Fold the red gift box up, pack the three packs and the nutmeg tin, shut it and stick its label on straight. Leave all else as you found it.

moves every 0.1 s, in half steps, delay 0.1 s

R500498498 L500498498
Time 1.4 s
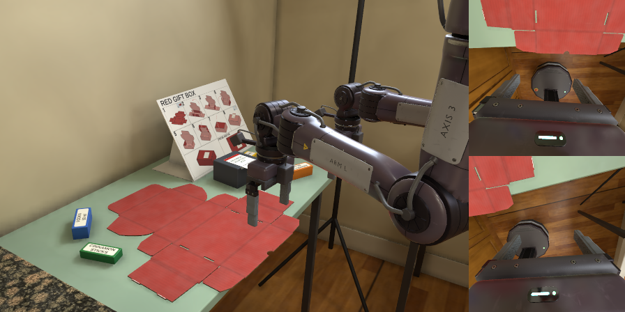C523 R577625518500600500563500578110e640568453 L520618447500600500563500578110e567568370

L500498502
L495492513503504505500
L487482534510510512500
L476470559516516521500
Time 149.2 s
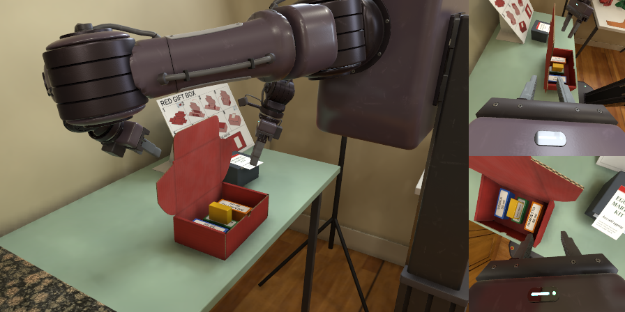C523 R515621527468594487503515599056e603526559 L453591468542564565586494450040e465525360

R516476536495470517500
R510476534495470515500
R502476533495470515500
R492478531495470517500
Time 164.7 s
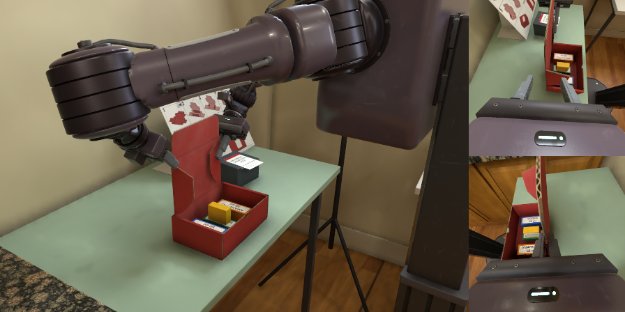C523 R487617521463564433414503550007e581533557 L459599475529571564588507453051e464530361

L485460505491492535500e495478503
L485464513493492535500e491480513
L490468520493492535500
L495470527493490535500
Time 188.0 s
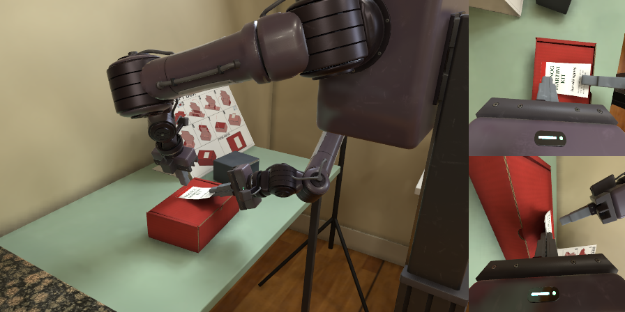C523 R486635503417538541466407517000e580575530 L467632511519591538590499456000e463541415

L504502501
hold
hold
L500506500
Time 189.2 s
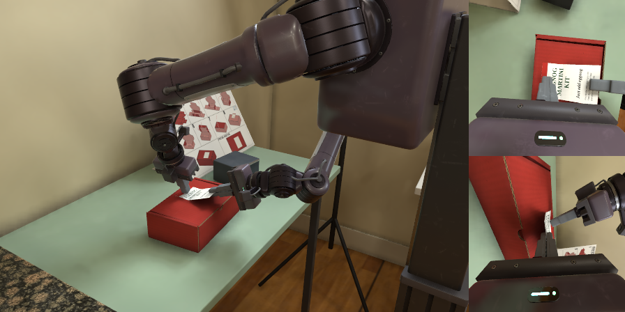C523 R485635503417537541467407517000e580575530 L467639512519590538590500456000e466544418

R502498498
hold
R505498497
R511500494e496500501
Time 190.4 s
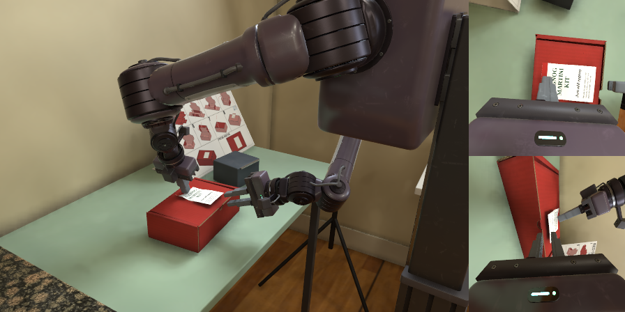C523 R497638497417537541467407517012e589580526 L467639512519590538590500456000e466544419

R500542500e517518473
R491530506 L511510494
R489514506 L521510488
R493502505 L536510481
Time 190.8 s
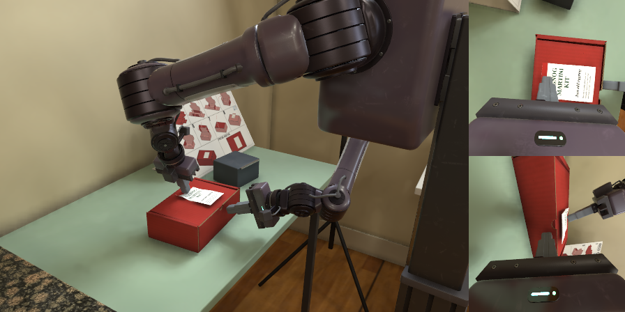C523 R497645497417537541467407516000e593583521 L467639512518590539590501456000e466544418

L545510476
L550510473
L552510473e498504487
L552510475
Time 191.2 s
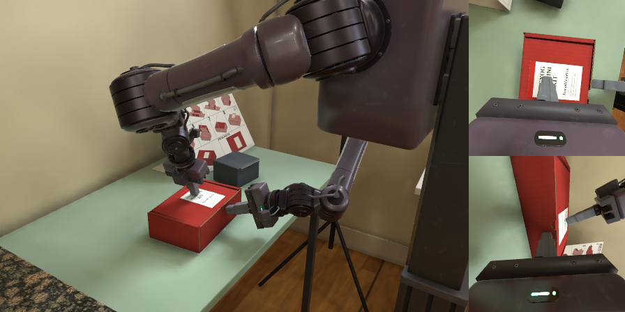C523 R497646498417537541466407517000e593583521 L475639508517590539590502456000e464546413

L550510475
L547510477
L547510477
L543510478
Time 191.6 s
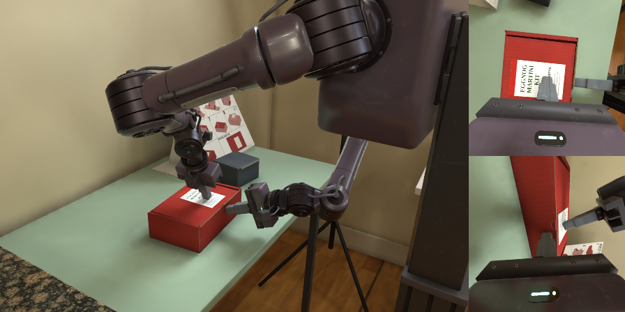C523 R497645498417538541466407517000e592583521 L484639504518590539590502456000e464546409

L536508482
L525500486
L512488488498500498540
R506494499 L496468489498500500540
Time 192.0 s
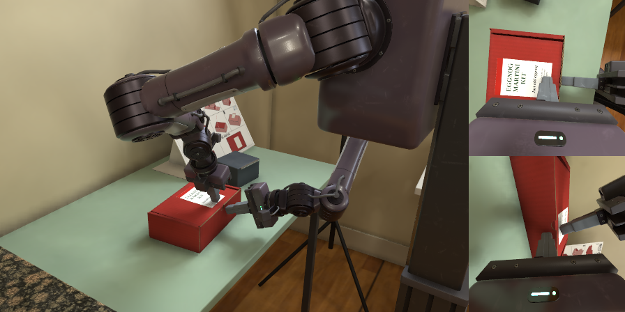C523 R497645498417537541467407517000e592583521 L489639501518591538590500456000e464547407

R518486499500500500540 L485448483500500500540
R533474508499500496540 L471440472500500500540
R545460521497500493540e550480536 L459438461500500500540e481458460
R545450539494500489540e561464553 L451438456500500500540
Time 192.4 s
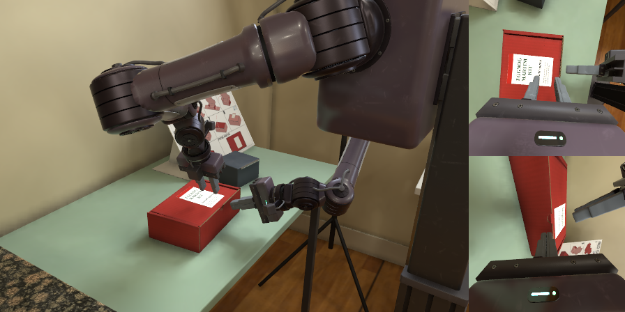C523 R501641499418540540465408517007e595581524 L484628496518591538590500456037e461543401

R544442555491500484540e556442570 L451440456500500500540
R543440563491500482531e551426575 L456448463498502500531
R541442561491500482500e552418569 L465460471
R536448554491500482500 L475472481500500498500
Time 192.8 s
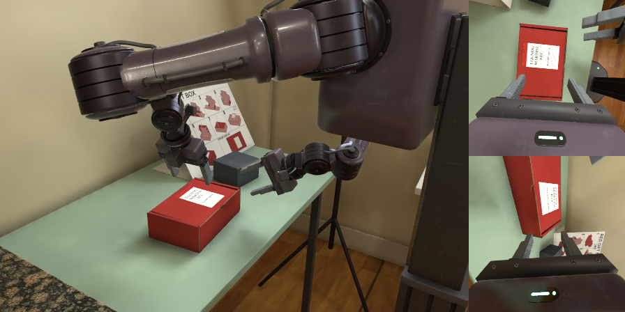C523 R511629511423552538453415523060e608570538 L473616488519591538590500456090e458534391

R531456543492500486500 L486482487
R521468528496500491500 L496492491
R513482515
R507492507500500498500
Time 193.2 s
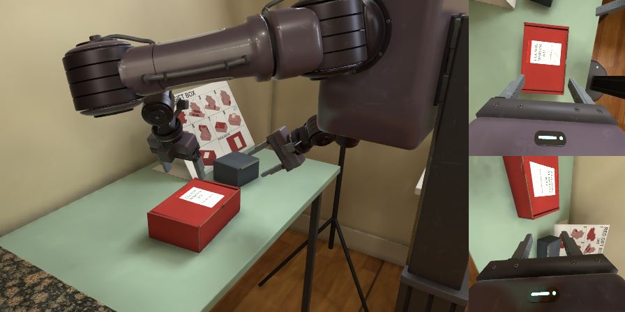C523 R517620520429561535446421527060e618554547 L470613486519591538590500456090e458531387

hold
R500498500
hold
hold
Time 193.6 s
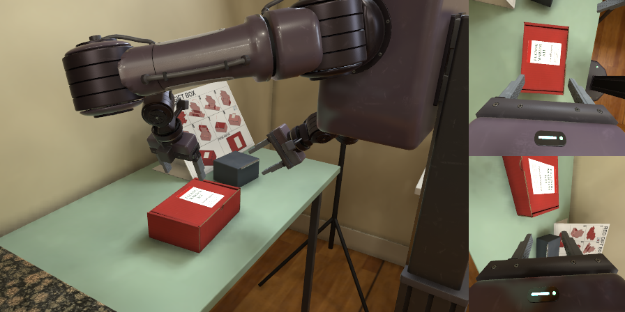C523 R517620521429561535445421527060e619552548 L470613486519591538590499456090e458531387

hold
R503500496
hold
hold
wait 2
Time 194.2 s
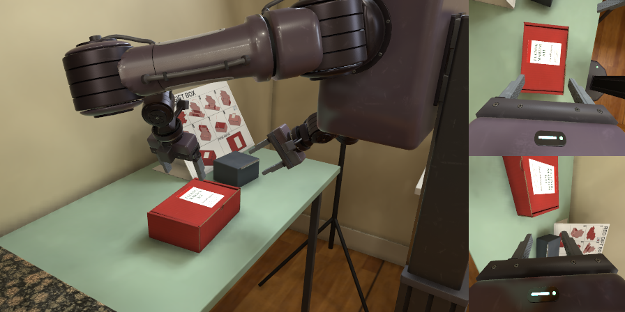C523 R517620521429561535445421527060e620552548 L470613486519591538590499456090e458531387

hold
hold
hold
hold
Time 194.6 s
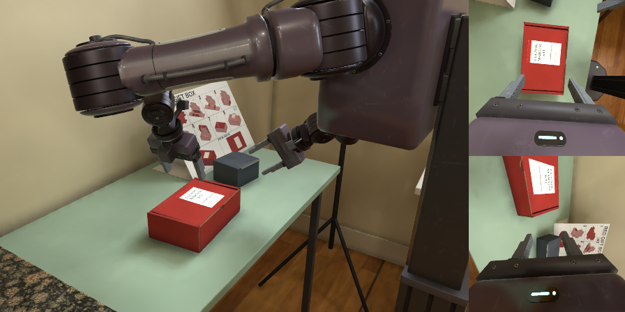C523 R517620521429561535445421527060e619552548 L470613486519591538590499456090e458531387

done
